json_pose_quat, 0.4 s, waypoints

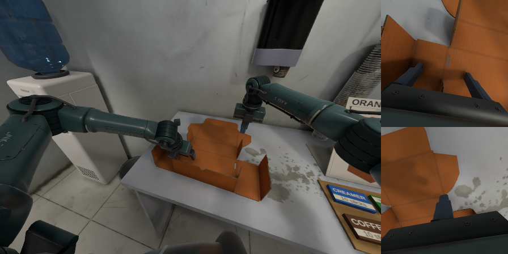R 622 -91 93, 8 0 -100, -11 -99 -1, 0. L 480 159 18, 45 -5 -89, -11 -99 0, 100. Base. Head 15 35. Camera 112 22 439, 79 21 -58, 26 -97 0
{"right": {"position": [0.622, -0.091, 0.093], "rotation": [0.003, -0.998, 0.056, -0.041], "gripper": 0.000}, "left": {"position": [0.480, 0.159, 0.018], "rotation": [0.013, 0.972, -0.054, 0.230], "gripper": 0.100}, "base": [0.000, 0.000, 0.000], "head": [0.259, 0.617]}

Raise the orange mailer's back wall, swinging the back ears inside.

{"right": {"position": [0.620, -0.090, 0.061], "rotation": [0.002, -0.998, 0.055, -0.040]}, "left": {"position": [0.478, 0.160, 0.001], "rotation": [0.010, 0.972, -0.051, 0.228]}}
